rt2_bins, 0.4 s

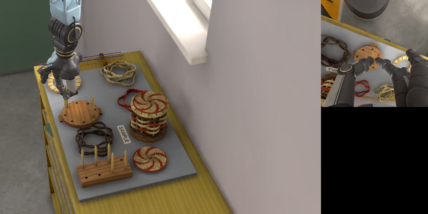R 525 155 141, -3 9 -100, -20 97 10, 1, tips 0 -14 175, 30 95 176, 0 10 178, -30 95 176. Base. Camera 119 -1235 1315, 38 66 -65, 89 -45 7

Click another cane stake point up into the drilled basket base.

0 127 129 126 128 128 128 255 128 128 128 128 128 128 128 128 128 128 128 128 128 128 128
